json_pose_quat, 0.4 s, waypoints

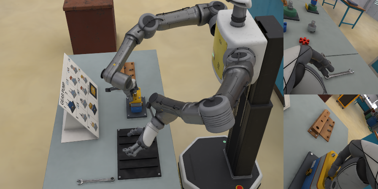R 568 39 114, -21 1 -98, -11 -99 1, 0, tips 18 38 123, 19 63 124, 7 47 74, -10 44 66. L 597 383 157, 76 -27 -59, -18 -96 21, 68, tips 12 -9 134, 26 -93 135, 7 -93 135, -11 -44 71. Base. Camera 555 1336 1279, -2 -75 -66, -100 6 -3
{"right": {"position": [0.568, 0.039, 0.114], "rotation": [0.001, 0.993, -0.057, -0.107], "gripper": 0.000, "thumb": [0.018, 0.038, 0.123], "index": [0.019, 0.063, 0.124], "middle": [0.007, 0.047, 0.074], "ring": [-0.010, 0.044, 0.066]}, "left": {"position": [0.597, 0.383, 0.157], "rotation": [0.135, 0.890, -0.037, 0.434], "gripper": 0.068, "thumb": [0.012, -0.009, 0.134], "index": [0.026, -0.093, 0.135], "middle": [0.007, -0.093, 0.135], "ring": [-0.011, -0.044, 0.071]}, "base": [0.000, 0.000, 0.000]}

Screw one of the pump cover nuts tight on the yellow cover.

{"right": {"position": [0.567, 0.039, 0.115], "rotation": [0.051, 0.904, 0.415, -0.091], "gripper": 0.007, "thumb": [0.017, 0.035, 0.123], "index": [0.018, 0.067, 0.124], "middle": [0.007, 0.047, 0.078], "ring": [-0.010, 0.044, 0.070]}, "left": {"position": [0.596, 0.382, 0.158], "gripper": 0.067, "thumb": [0.011, -0.008, 0.134], "ring": [-0.011, -0.043, 0.071]}, "base": [0.000, 0.000, 0.001]}
